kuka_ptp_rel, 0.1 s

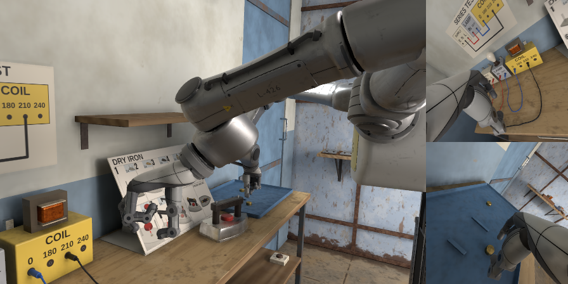R joints 95 44 -123 101 -99 77 -16, 518 -271 46, 1 0 -100, 3 -100 0, 24, tips 15 22 122, 17 77 123, 6 47 80, -11 43 71. L joints 95 121 -112 121 -126 38 -123, 455 551 210, 13 11 -99, -94 -29 -16, 19, tips 16 -26 122, 17 -75 123, 6 -47 80, -11 -43 71. Torso joints 740. Base. Camera 138 998 448, 40 -91 -13, -91 -40 3

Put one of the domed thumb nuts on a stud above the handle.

R: PTP_REL {A1 -0.21, A2 -0.28, A3 0.00, A4 -0.49, A5 0.34, A6 0.27, A7 -0.10}
R: GRIP(15.2)
R: SET_thumb({thumb_x -0.8, thumb_y -12.9, thumb_z 2.7})
R: SET_index({index_x -2.0, index_y 13.0, index_z 5.0})
R: SET_middle({middle_x 0.0, middle_y -1.0, middle_z 2.0})
R: SET_ring({ring_x -0.1, ring_y 1.0, ring_z 2.1})
L: GRIP(19.0)
